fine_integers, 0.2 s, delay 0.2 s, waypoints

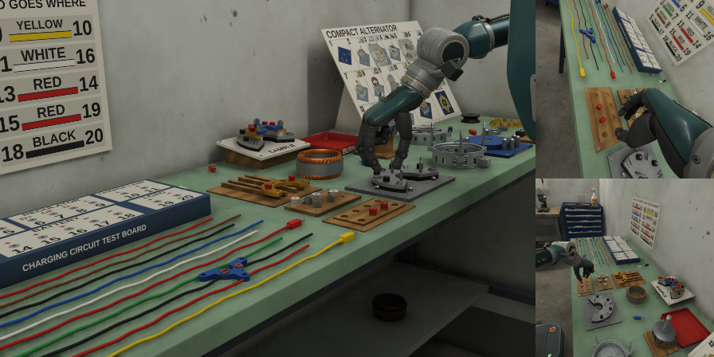R 428 -150 81, -1 0 -100, 68 73 -1, 21, tips 15 28 124, 24 65 125, 6 65 125, -10 40 66, -22 39 60. Base. Camera -178 815 368, 66 -71 -27, -74 -67 -4
42762,-15017,8054,-11435,-29168,102,2146,1477,2845,12405,2387,6460,12538,601,6522,12499,-985,4034,6604,-2171,3917,5976,0,0,0

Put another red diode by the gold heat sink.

41555,-12852,4249,-15530,-27205,133,2197,1459,2808,12412,2393,6481,12543,600,6543,12507,-1027,4008,6535,-2086,3854,5967,14,90,4
